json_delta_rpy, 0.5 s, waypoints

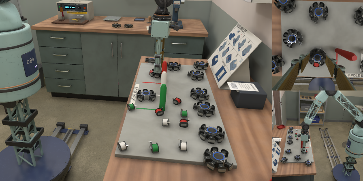R 786 103 921, -1 0 -100, -11 -99 0, 69. Base. Camera 807 -1071 1384, -10 88 -46, 99 12 1

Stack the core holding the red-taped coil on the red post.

{"arm": {"position": {"x": -1.3, "y": -0.2, "z": -4.3}, "rotation": {"roll": 0.1, "pitch": -0.5, "yaw": 0.0}, "grip": 0.56}, "base": {"forward": 0.1, "left": 0.2, "turn_left": 0.0}}
